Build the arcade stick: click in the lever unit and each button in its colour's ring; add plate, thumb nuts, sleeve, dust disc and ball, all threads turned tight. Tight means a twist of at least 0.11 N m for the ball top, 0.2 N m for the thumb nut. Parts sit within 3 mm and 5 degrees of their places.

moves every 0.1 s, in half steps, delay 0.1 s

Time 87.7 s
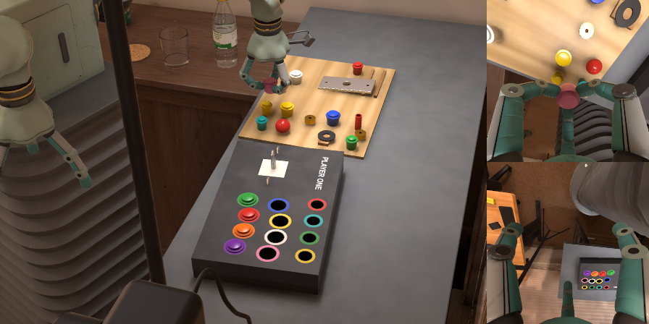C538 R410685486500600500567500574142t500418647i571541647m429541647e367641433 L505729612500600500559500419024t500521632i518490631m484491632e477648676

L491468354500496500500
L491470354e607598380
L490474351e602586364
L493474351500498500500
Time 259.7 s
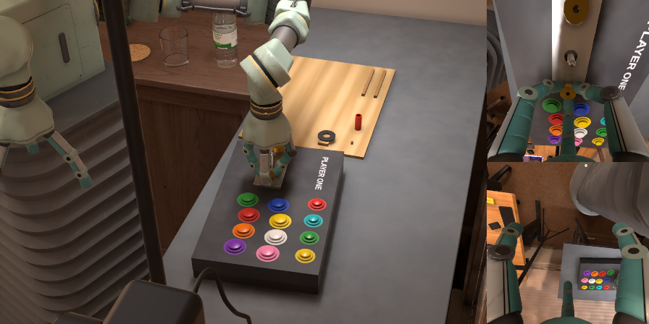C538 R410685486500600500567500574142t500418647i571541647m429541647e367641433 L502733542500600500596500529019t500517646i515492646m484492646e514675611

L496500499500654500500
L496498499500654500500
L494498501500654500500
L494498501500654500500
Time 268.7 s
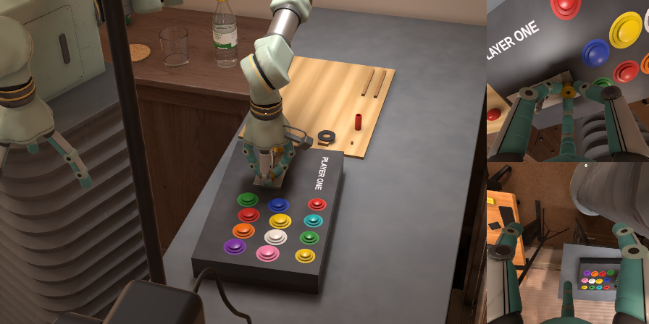C538 R410685486500600500567500574142t500418647i571541647m429541647e367641433 L502733542500600500476500403019t500518646i514490646m485491646e516654608

L496496499500654500500
L496496499499654502500e498472486
L494496501499654502500
L496494502499654502500
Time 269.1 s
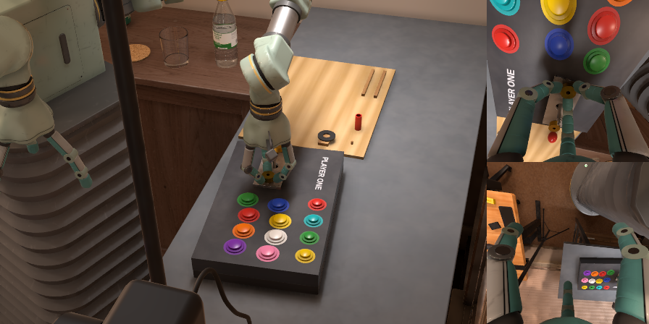C538 R410685486500600500567500574142t500418647i571541647m429541647e367641433 L502733541500600500412500453019t500518646i514490646m485491646e516650606

L494496501500652500500
L494496501500652500500
L494496501500652500500
L496494502500646500500
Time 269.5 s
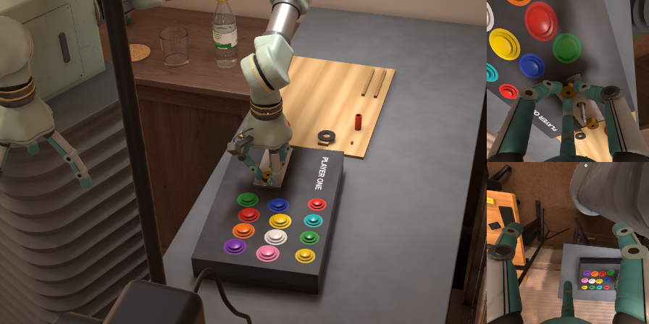C538 R410685486500600500567500574142t500418647i571541647m429541647e367641433 L502733541500600500406500534019t500518646i514490646m485491646e515646605

L496494502500608500500
L496494502500562500500
hold
hold
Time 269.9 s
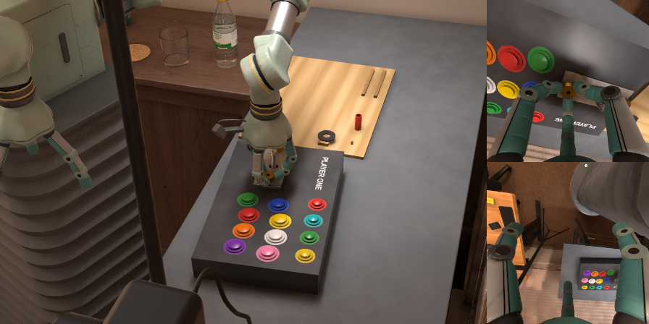C538 R410685486500600500567500574142t500418647i571541647m429541647e367641433 L502733541500600500446500584019t500518646i514490646m485491646e515643604

hold
hold
L496490502t500492497i492507496m508506496
L496486502500492500500t500501500i499500500m501500500
L496486502500454500500t500502500i501499500m499499500e498494496
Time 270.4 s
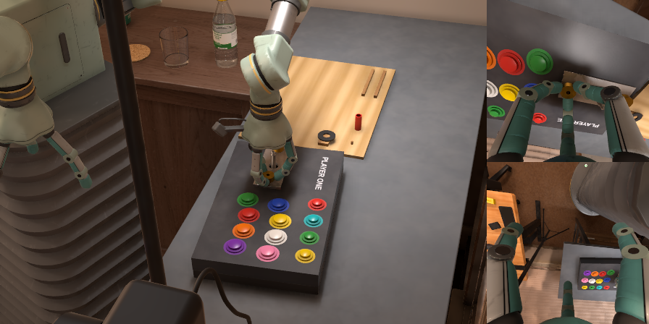C538 R410685486500600500567500574142t500418647i571541647m429541647e367641433 L502733541500600500449500586019t500518646i514490646m485491646e515643604

L496488502500408500500t500503499i502499499m498499499e500504500
L498494503500370500500
L499496502500352500500t500501500
L499498502500348500500i501500500
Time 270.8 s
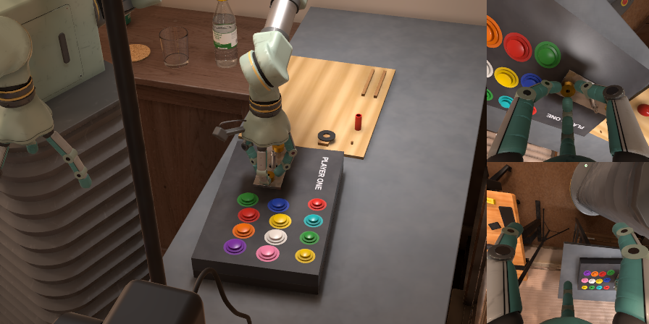C538 R409685486500600500567500574142t500418647i571541647m429541647e367641433 L502731541500600500421500562025t500521645i515489646m482489646e514643604

L500498500501346498500t500499500
L499498502500346500500
L499498502501346498500i502499500
L498498503500346500500t500501501m499500501
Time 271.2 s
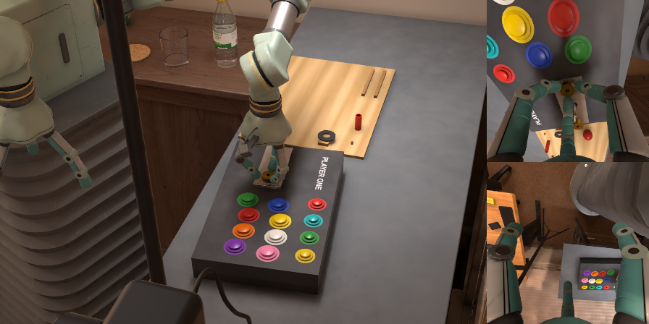C538 R410685486500600500567500574142t500418647i571541647m429541647e367641433 L502732541500600500401500483025t500521646i516489646m482490646e515647606

L497498500500348500500i502500501
L497498500500346500500m499499501
L497498500500346500500t500501500
L499498502501346498500e502524501
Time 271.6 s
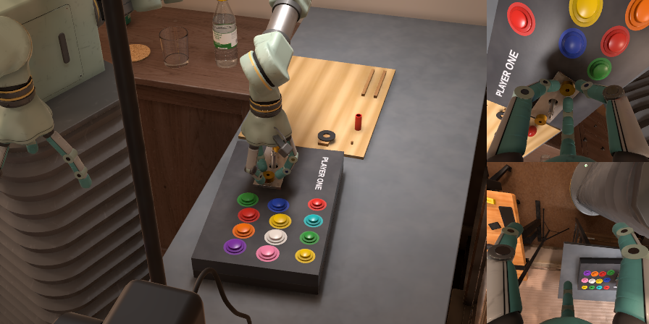C538 R410685486500600500567500574142t500418647i571541647m429541647e367641433 L502732541500600500446500416028t500522647i519488647m481489647e516652607

L499498502501348498500
L497496500501348498500
L496496502500346500500
L497496500500346500500
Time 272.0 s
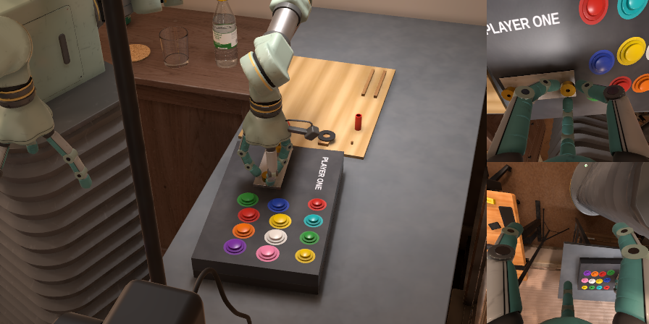C538 R410685486500600500567500574142t500418647i571541647m429541647e367641433 L502732541500600500527500404028t500522646i519488647m481489647e516656608

L499498502500346500500
L499498502501348498500
L499498502501346498500
L497498500501346498500e500524500
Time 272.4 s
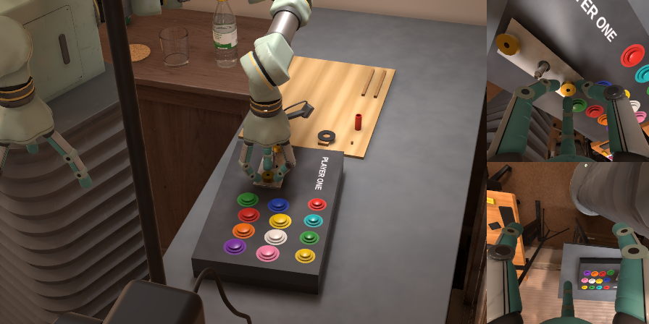C538 R410685486500600500567500574142t500418647i571541647m429541647e367641433 L502732541500600500590500456028t500522646i519488647m481489647e516661610

L497498500500346500500
L497498500500348500500
L499498502500348500500
L499498502501348498500
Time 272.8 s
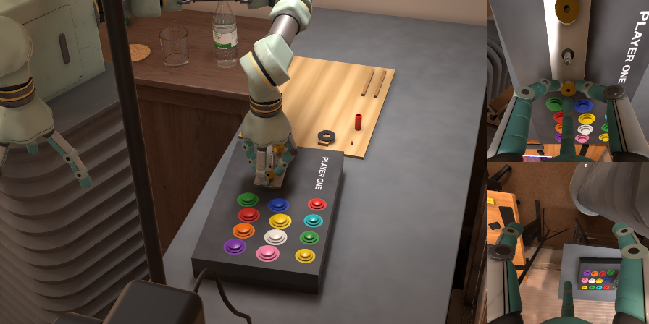C538 R410685486500600500567500574142t500418647i571541647m429541647e367641433 L502732541500600500593500537028t500522646i519488647m481489647e516665610

L499498502501346498500
L497496500501346498500
L497498500500354500500
L497498500500394500500
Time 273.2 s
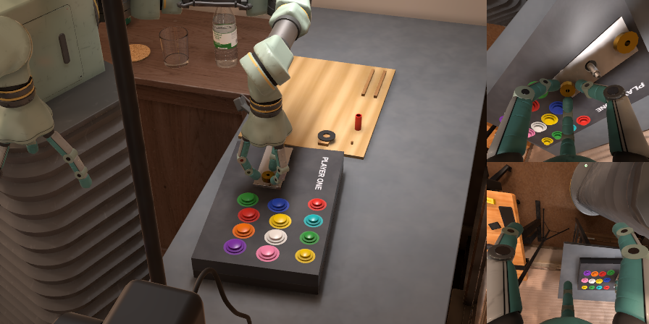C538 R410685486500600500567500574142t500418647i571541647m429541647e367641433 L502732541500600500535500594028t500522646i519488647m481489647e515670611

L497498500500438500500
hold
hold
hold
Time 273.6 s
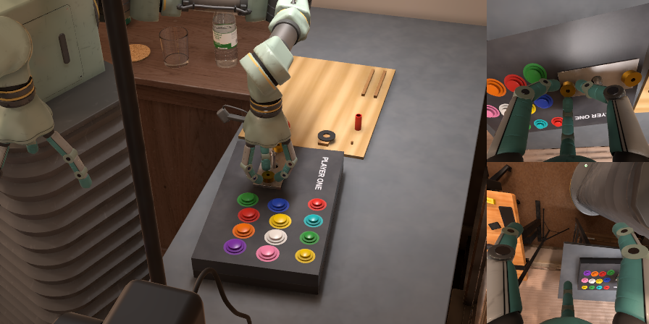C538 R410685486500600500567500574142t500418647i571541647m429541647e367641433 L502732541500600500489500599028t500522646i519488647m481489647e515674611

hold
L499502502t500496500i495504500m504503500
L499506502500508500500
L499508502500548500500t500496501i495504500m505503500
L499504502500592500500t500499500i498501499m501501499
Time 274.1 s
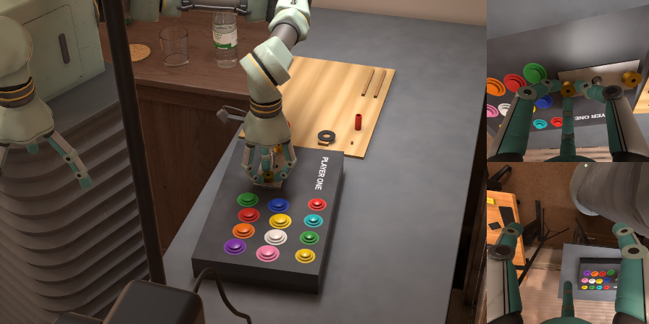C538 R410685486500600500567500574142t500418647i571541647m429541647e367641433 L502732541500600500489500599023t500520646i516491647m483490647e515674611

L497502500500630500500t500494497i492505495m508504495
L496500502500646500500t500489494i485509491m516507491e505462496
L496498502500652500500i486509492m516506493
L498496503499654502500m515505494
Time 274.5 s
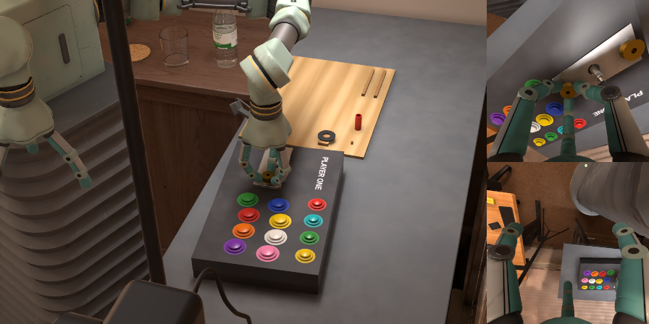C538 R410685486500600500567500574142t500418647i571541647m429541647e367641433 L502733541500600500544500590020t500518646i515491646m483492646e515671610

L497496500499654502500t500491496i487509493
L497496500499652502500t500490496m516505493
L497496500500652500500t500489495i484511491m518506491
L496496502500652500500t500487494i482512489m519507490
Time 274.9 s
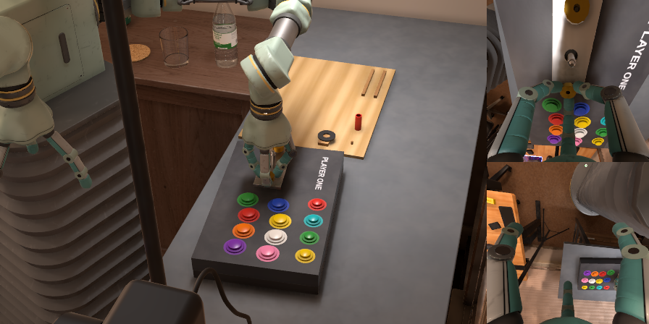C538 R410685486500600500567500574142t500418647i571541647m429541647e367641433 L502733541500600500596500527019t500518646i515491646m484493646e516665610

L497496500500654500500t500486493m520507489
L499496502500654500500i481512489m520507490
L499496502499654502500e500464493
L499496502499654502500
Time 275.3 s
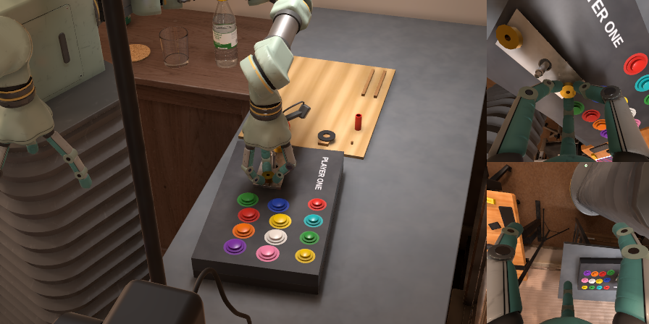C538 R410685486500600500567500574142t500418647i571541647m429541647e367641433 L502733541500600501585500447019t500518646i515492646m485493646e516661609

L499496502499654502500
L497496500498654499500
L497496500498654499500
L497496500498654499500
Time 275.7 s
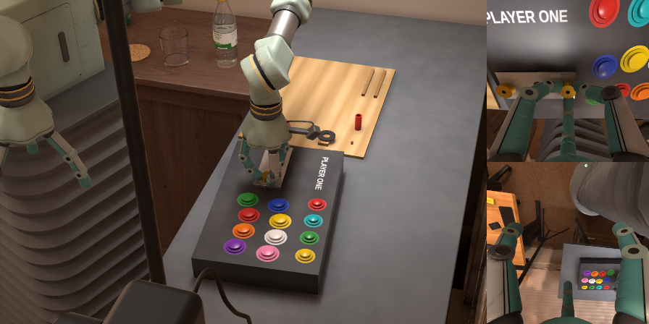C538 R410685486500600500567500574142t500418647i571541647m429541647e367641433 L502733541500600501517501401019t500518646i515492647m485492646e516655608

L497496500499654502500
L497496500499652502500
L497496500500652500500
L497496500500654500500i481512488m519506489
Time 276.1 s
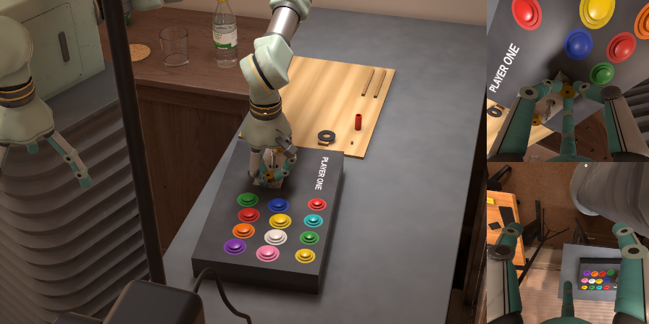C538 R410685486500600500567500574142t500418647i571541647m429541647e367641433 L502733541500600500438500421019t500518646i515491647m485492646e516651607

L497496500500654500500e497468485
L497496500500654500500
L497496500499654502500
L497496500500654500500
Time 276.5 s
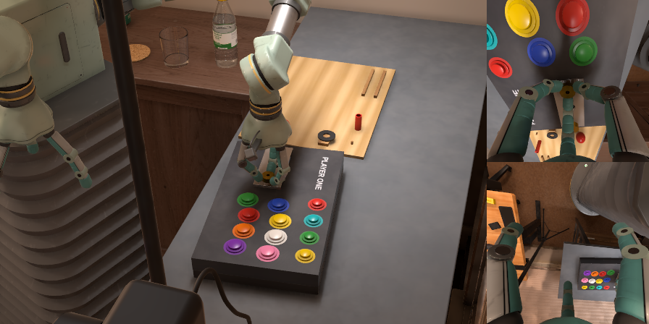C538 R410685486500600500567500574142t500418647i571541647m429541647e367641433 L502733542500600500400500493019t500517646i515491647m485492646e515647605

L497496500500654500500
L497496500500646500500
L496496499500606500500
L497496500500562500500
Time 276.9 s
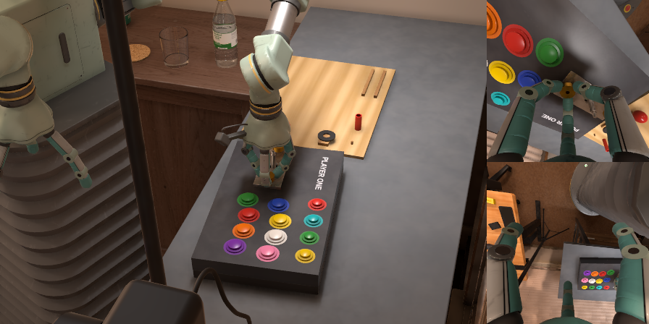C538 R410685486500600500567500574142t500418647i571541647m429541647e367641433 L502733541500600500428501569019t500517646i515491647m485491646e515643604

hold
hold
hold
hold
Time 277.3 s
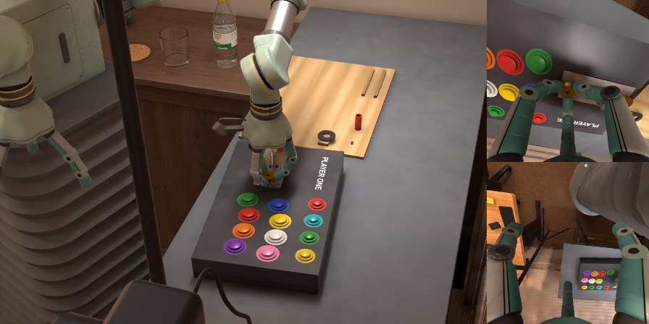C538 R410685486500600500567500574142t500418647i571541647m429541647e367641433 L502733541500600500449501586019t500517646i515491647m485491646e514642603

L496490499t500493497i490506495m510503496
L496486499500492500500t500499500i499500500m501500500
L496486499500452500500t500502500i501499500m499499500
L497488500500408500500t500503500i502499500m498499500
L497492500500370500500t500502499m499499499
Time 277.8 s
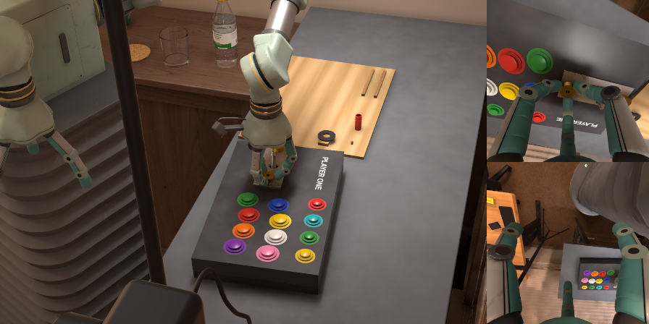C538 R410685486500600500567500574142t500418647i571541647m429541647e367641433 L502732541500600500445500583022t500519646i516491647m483490647e514642603

L498496503502354501500e503520502
L499498502502348501500t500499500
L499498502501346498500t500499500
L497498500501346498500i502499499m499500500
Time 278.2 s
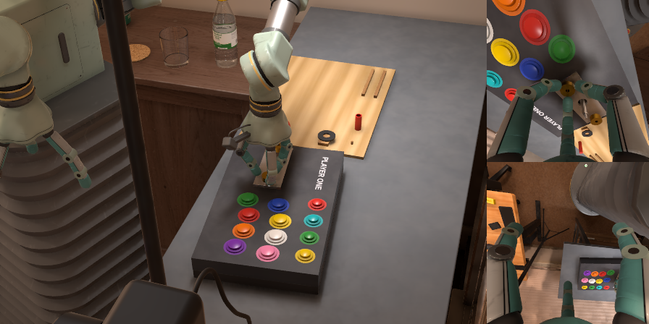C538 R409685486500600500567500574142t500418647i571541647m429541647e367641433 L502732541500600500403500525025t500521646i518490647m482489646e515644605

L498498503501346498500t500501500
L499498502500348500500i502499500
L499498502500348500500t500502501
L499498502500346500500
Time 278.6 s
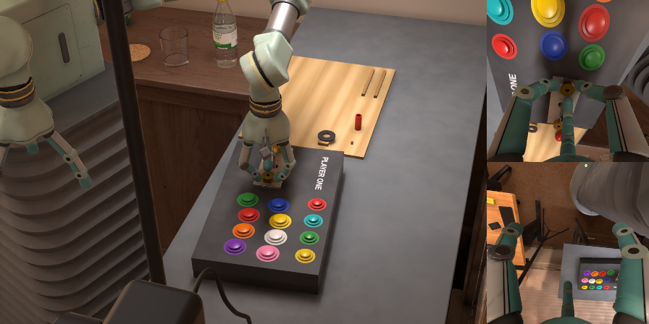C538 R410685486500600500567500574142t500418647i571541647m429541647e367641433 L502732541500600500417500444027t500521646i519489646m481489646e515648606

L497498500501346498500m499499501
L497498500501346498500e502524501
L497498500501346498500
L499496502501346498500
